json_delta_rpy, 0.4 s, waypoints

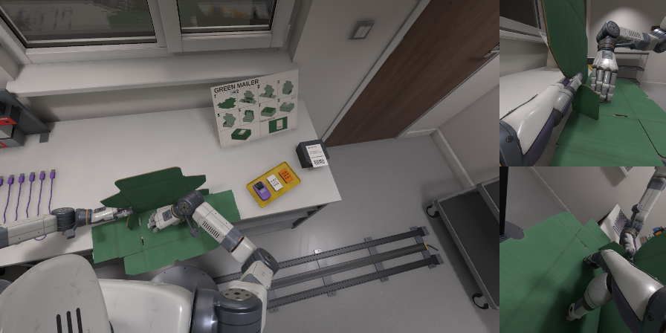R 348 29 754, 8 7 -99, -41 91 3, 96, tips 16 -14 122, 21 106 124, 0 109 125, -13 107 122, -28 104 102. L 346 177 756, -24 -70 -67, -71 60 -37, 30, tips 55 -105 74, 27 -145 94, 5 -153 102, -17 -141 102, -40 -121 88. Base. Camera 132 -185 1793, 44 -9 -89, 3 -99 12

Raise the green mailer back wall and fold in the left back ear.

{"right": {"position": {"x": -2.5, "y": -2.3, "z": -14.1}, "rotation": {"roll": -1.1, "pitch": 0.5, "yaw": 0.8}, "grip": 0.96, "thumb": {"thumb_x": -4.1, "thumb_y": 14.0, "thumb_z": 3.0}, "index": {"index_x": 0.0, "index_y": -0.2, "index_z": 0.1}, "middle": {"middle_x": 6.1, "middle_y": -7.1, "middle_z": 1.9}, "ring": {"ring_x": 0.3, "ring_y": 0.0, "ring_z": 0.0}}, "left": {"position": {"x": 5.6, "y": 55.0, "z": -22.8}, "rotation": {"roll": 8.6, "pitch": -11.8, "yaw": -3.3}, "thumb": {"thumb_x": 1.0, "thumb_y": 1.0, "thumb_z": 1.0}, "index": {"index_x": 2.5, "index_y": 1.1, "index_z": 2.0}, "middle": {"middle_x": -0.1, "middle_y": -0.9, "middle_z": -0.9}, "ring": {"ring_x": -0.3, "ring_y": -3.0, "ring_z": -4.0}, "little": {"little_x": -0.5, "little_y": -1.9, "little_z": -2.6}}}
